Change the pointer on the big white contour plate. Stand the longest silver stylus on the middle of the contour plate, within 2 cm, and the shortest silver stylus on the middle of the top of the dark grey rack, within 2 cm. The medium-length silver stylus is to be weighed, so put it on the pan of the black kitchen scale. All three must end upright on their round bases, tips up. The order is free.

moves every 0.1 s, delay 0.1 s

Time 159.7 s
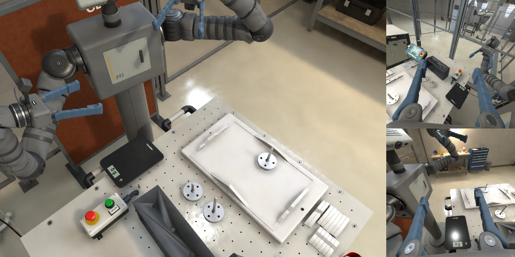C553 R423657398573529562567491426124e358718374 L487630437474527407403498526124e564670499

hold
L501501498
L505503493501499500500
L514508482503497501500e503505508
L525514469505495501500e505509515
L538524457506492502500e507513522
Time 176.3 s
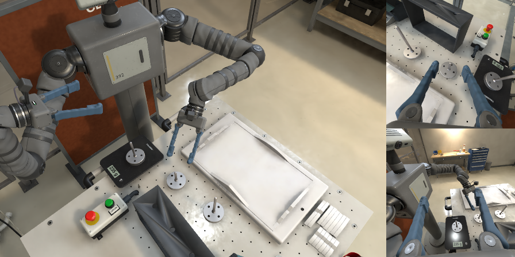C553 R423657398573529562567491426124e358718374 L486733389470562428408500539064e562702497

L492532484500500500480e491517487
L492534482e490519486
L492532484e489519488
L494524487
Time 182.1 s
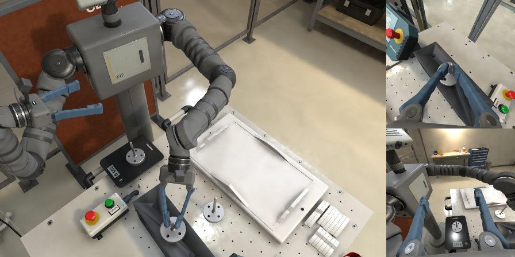C553 R423657398573529562567491426124e358718374 L483712321489562423401500514021e525686446

L500499500500500500517
hold
hold
hold
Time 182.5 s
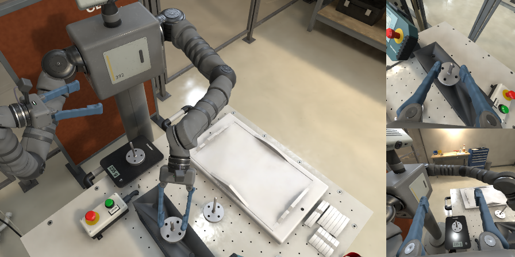C553 R423657398573529562567491426124e358718374 L483712321489562423401500514059e525686446

hold
hold
L501495506500499500500
L503489513
L509482524500498500500
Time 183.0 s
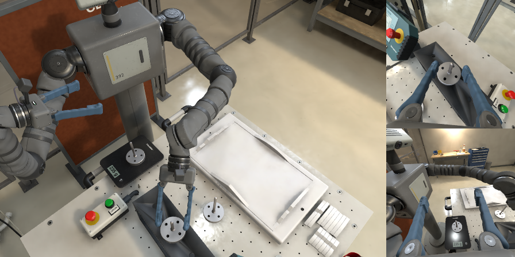C553 R423657398573529562567491426124e358718374 L483711321489562423401500514064e525686446

L515481533501497500500
L524485542501497500500
L533492548501497500500
L541502549
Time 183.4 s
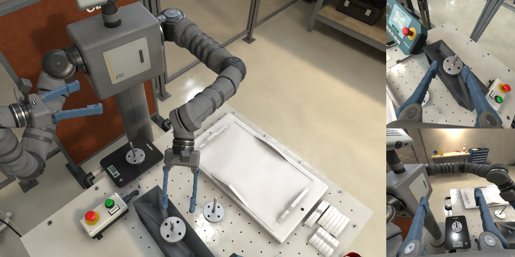C553 R423657398573529562567491426124e358718374 L489705333492562422401500510064e534682452

L545511548501498500500
L546520545501497501500
L546525542501497500500
L543528536501497500500
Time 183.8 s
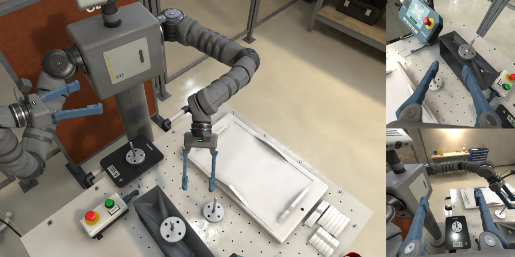C553 R423657398573529562567491426124e358718374 L504709350494562422400500507064e549685468

L537527528501497500500
L526526516
L517523507501498500500
L509516501
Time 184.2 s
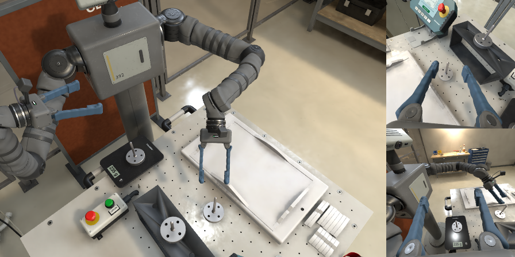C553 R423657398573529562567491426124e358718374 L516718358497563422400500504064e557691481

hold
hold
hold
L499507495
L499516490500500500490
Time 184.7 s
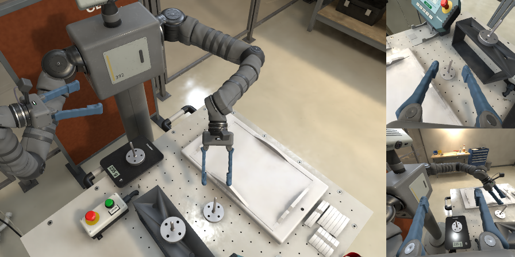C553 R423657398573529562567491426124e358718374 L518721359498563423400500503064e558693482

L499527484
L500533481500500500480
L499534480
L499531481
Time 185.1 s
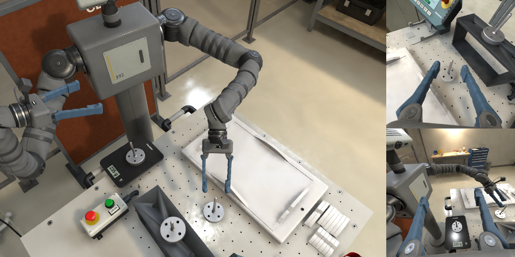C553 R423657398573529562567491426124e358718374 L517728354497564423400500503046e555697479

L499525485
L500519490
L500511494
hold
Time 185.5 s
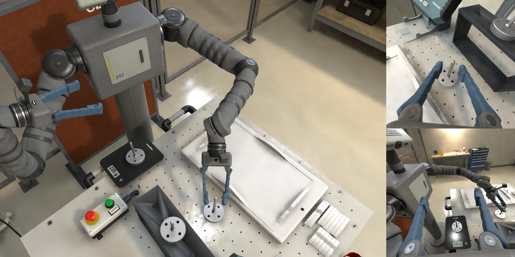C553 R423657398573529562567491426124e358718374 L517738348498564423400500503044e552702475

hold
L500500500500500500460
L500500500500500500460
L500500500500500500460
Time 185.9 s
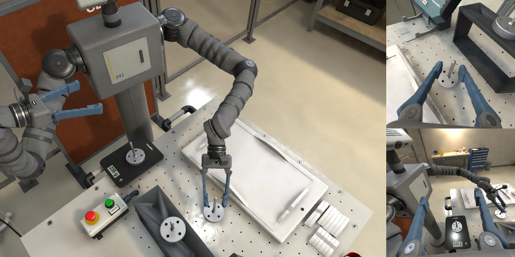C553 R423657398573529562567491426124e358718374 L517739348498563423400500503044e551703475

L500500500500500500463
hold
hold
L500499500
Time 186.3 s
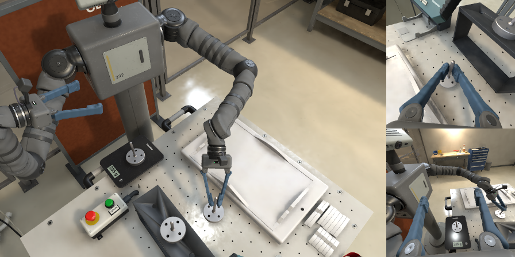C553 R423657398573529562567491426124e358718374 L517739348498563423400500503008e551703475

L500493500
L500485500
L500474500
L500469500
L500475500
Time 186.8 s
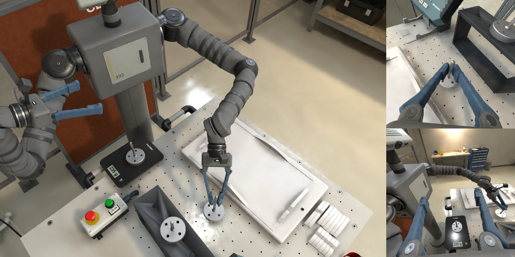C553 R423657398573529562567491426124e358718374 L517735348498564423400500503008e552701474

L500486500
hold
hold
hold
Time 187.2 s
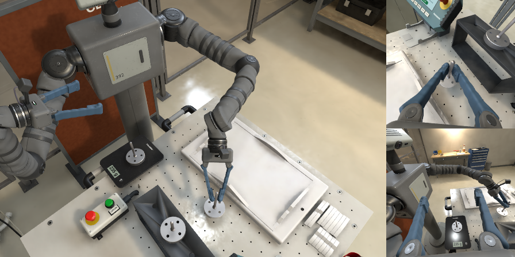C553 R423657398573529562567491426124e358718374 L517729348498564423400500503008e552697474

L501492501499499500500
L502483503499498500500
L507472508500497500500
L513468514500496500500
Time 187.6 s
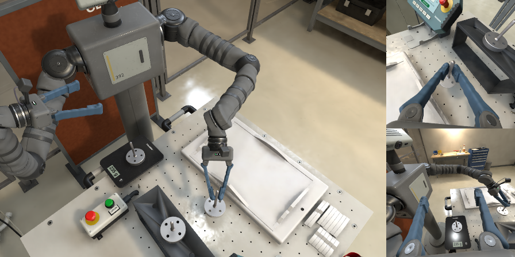C553 R423657398573529562567491426124e358718374 L518726348499563422400500502008e552697474

L524470525500496500500e516479523
L532477535500496500500
L540485543500495500500
L542491546500495501500
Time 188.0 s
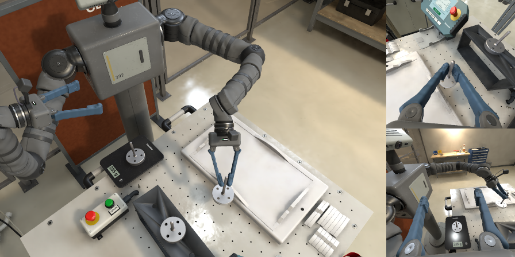C553 R423657398573529562567491426124e358718374 L526716357503563422400500497008e557690481

L543495546500495500500
L543497546501496500500
L543496546500496500500
L542498546500495500500
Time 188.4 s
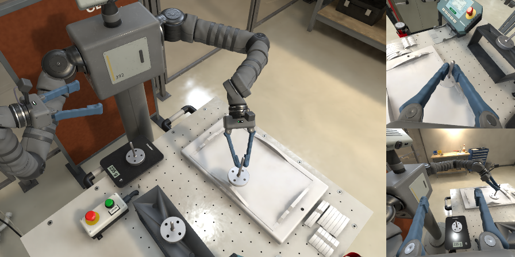C553 R423657398573529562567491426124e358718374 L541714373507563423400500491008e564689498

L541506545500495500500
L537516541501495500500
L527528529501496500500
L515536516500495500500
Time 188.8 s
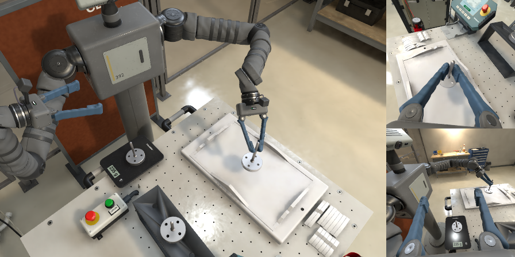C553 R423657398573529562567491426124e358718374 L554717388511563423401500485008e567690516

L505535505500496500500e499511507
L501530501500496500500
L500522501
L499517501
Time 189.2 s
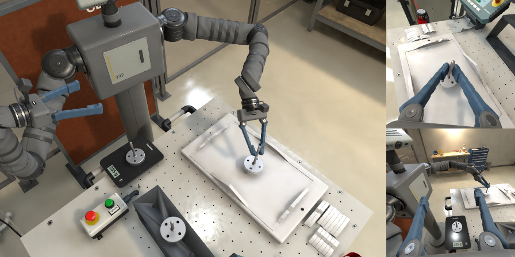C553 R423657398573529562567491426124e358718374 L557729391515563424402500481008e567694521

L500511501
L500507500
hold
hold
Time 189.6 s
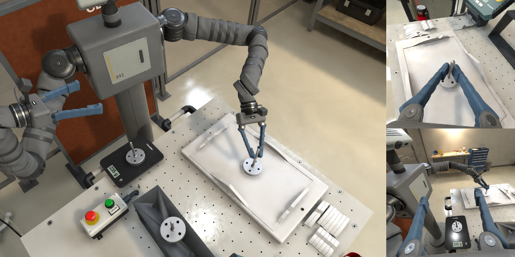C553 R423657398573529562567491426124e358718374 L557733391515563424402500480008e567696521

hold
L500501500500500500540
L500501500500500500540
L500501500500500500540
L501501500500500500540
L501501500500500500540
L500500500500500500538
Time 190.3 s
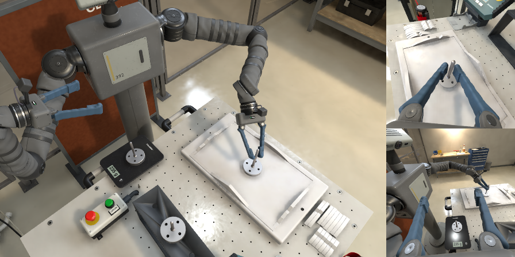C553 R423657398573529562567491426124e358718374 L557733391515563424402500480026e567696521

hold
hold
hold
hold
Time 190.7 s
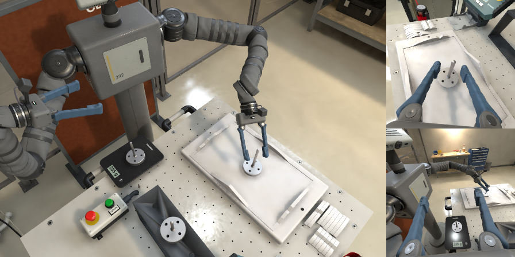C553 R423657398573529562567491426124e358718374 L557733391515563424402500480064e567696521

L500496502
L499490507
L498480514
L496470520
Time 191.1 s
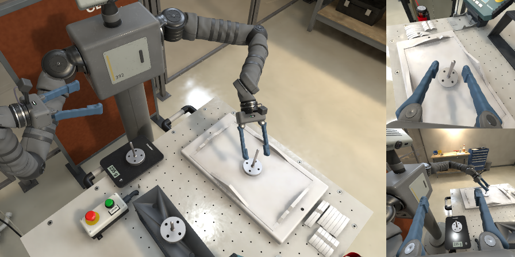C553 R423657398573529562567491426124e358718374 L557731392516563424402500480064e567696522

L495461526
L493452532
L493450534
L493452532
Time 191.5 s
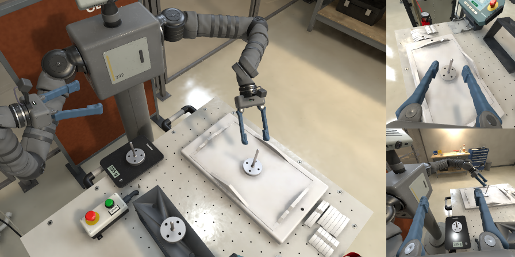C553 R423657398573529562567491426124e358718374 L555717401516563424402500480064e568690529

L495460526
L496469520
L497480514
L498489507
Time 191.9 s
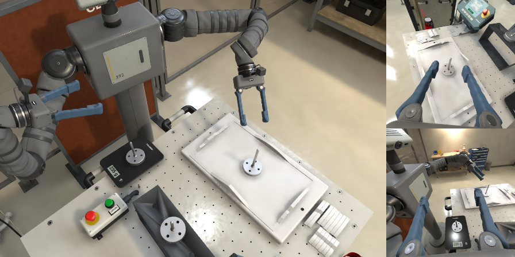C553 R423657398573529562567491426124e358718374 L553704410516563424402500480064e567684537

L499496503
hold
hold
hold
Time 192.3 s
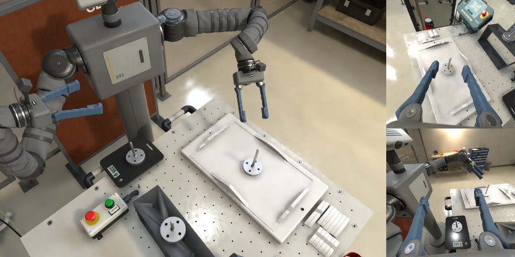C553 R423657398573529562567491426124e358718374 L553702412515563424402500480064e567683538

hold
hold
hold
hold
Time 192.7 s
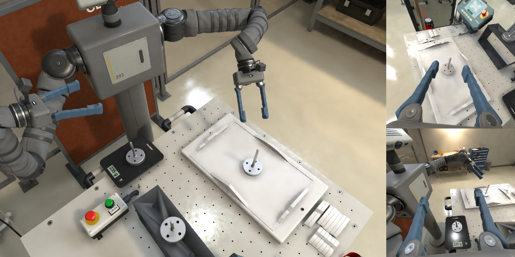C553 R423657398573529562567491426124e358718374 L553702412515563424402500480064e567683538

hold
hold
hold
hold
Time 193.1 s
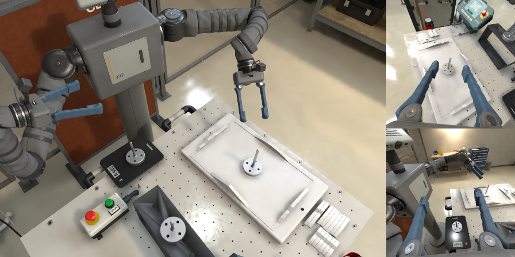C553 R423657398573529562567491426124e358718374 L553702412515563424402500480064e567683538

done
